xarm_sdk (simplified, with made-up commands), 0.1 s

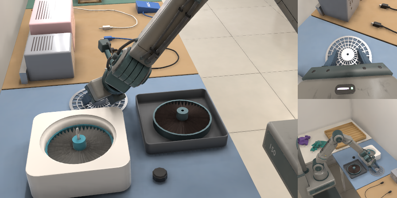R 596 -254 821, 36 -61 -71, -86 -51 0, 64. Camera 582 591 1392, -12 -81 -57, -99 15 0
arm.set_servo_cartesian([595.6, -254.1, 821.1, -179.9, -44.8, -59.5])
arm.set_gripper_position(492)

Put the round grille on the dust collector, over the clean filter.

arm.set_servo_cartesian([595.7, -254.0, 821.0, -179.9, -44.8, -59.5])
arm.set_gripper_position(183)
